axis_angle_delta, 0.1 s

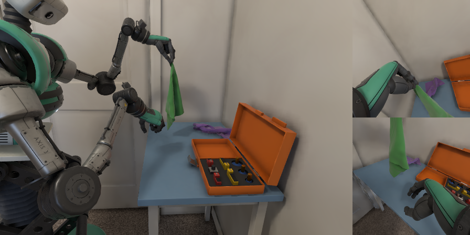R 441 18 869, 3 43 -90, 100 -1 2, 30, tips 15 24 124, 24 69 125, 6 69 125, -10 40 66, -22 39 60. L 572 138 1148, 43 -12 -89, -90 -13 -42, 0, tips 14 -43 125, 24 -47 124, 6 -53 127, -10 -43 56, -22 -42 50. Base. Camera 242 -723 1175, 37 87 -31, 92 -38 3

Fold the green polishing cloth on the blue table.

right position: -0.3 -0.1 -0.1; rotation: -0.90 0.04 0.44 7.9; thumb: 0.0 0.0 0.0; index: 0.0 0.0 0.0; middle: 0.0 -0.1 0.0; ring: 0.0 0.0 0.0; little: 0.1 0.1 0.0
left position: 0.0 -0.5 0.0; rotation: -0.44 0.09 0.89 3.4; thumb: 0.2 -1.3 -0.4; index: -0.2 0.4 -0.1; middle: 0.0 0.8 -0.4; ring: 0.0 0.0 0.0; little: 0.1 0.1 0.0
